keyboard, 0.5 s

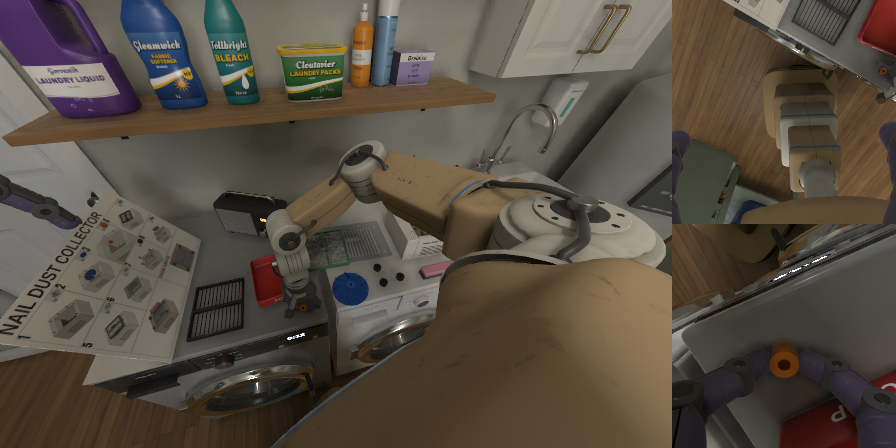R -94 629 298, 0 100 0, -98 0 19, 15, tips 0 -16 146, 0 16 146. L -338 159 120, 0 100 0, 71 0 71, 126, tips 0 75 146, 0 -74 147. Base. Head -45 44. Camera 645, 0 70 72, 100 0 0

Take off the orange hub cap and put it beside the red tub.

R> z31 thumb 0 -17 1 index 0 17 1
